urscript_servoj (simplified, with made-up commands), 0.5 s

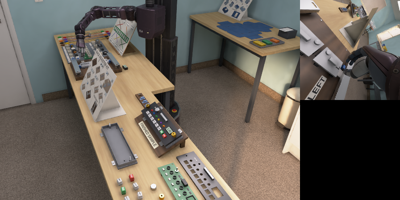R joints 78 78 -90 99 107 -42 -52, 487 -316 881, 21 -7 -98, 52 85 5, 19, tips 13 24 104, 20 55 105, 5 55 105, -8 33 56, -18 33 50. Torso joints 614. Base. Camera 1674 1211 1707, -67 -50 -55, -60 80 0
servoj([1.3652, 1.3546, -1.5718, 1.7254, 1.8684, -0.7297, -0.9049])
rq_move(196)
set_thumb([0.013, 0.024, 0.104])
set_index([0.020, 0.055, 0.105])
set_middle([0.005, 0.055, 0.105])
set_ring([-0.008, 0.033, 0.056])
set_little([-0.018, 0.033, 0.050])
set_torso([0.614])
set_base([0.000, 0.000, 0.0000])

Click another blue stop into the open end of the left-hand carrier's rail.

servoj([1.4262, 1.1617, -1.6463, 2.0080, 1.3476, -0.7198, -0.0778])
set_base([0.000, 0.000, -0.0001])
